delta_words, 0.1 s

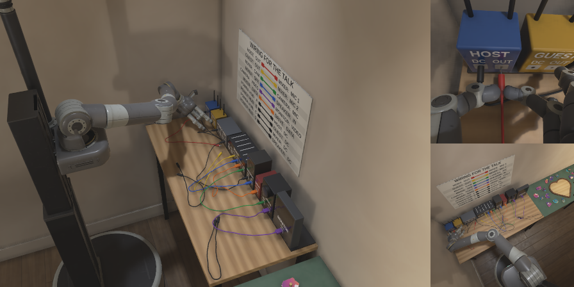R -90 1339 1864, 65 74 18, 30 -4 -95, 4, tips 0 -15 159, 30 93 177, 0 12 161, -30 93 177. Base. Camera 1382, -1 64 77, 100 1 0

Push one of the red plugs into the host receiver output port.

R right 6 away 2 close 4t500509495i500500500m500486492r500501499 B500500500
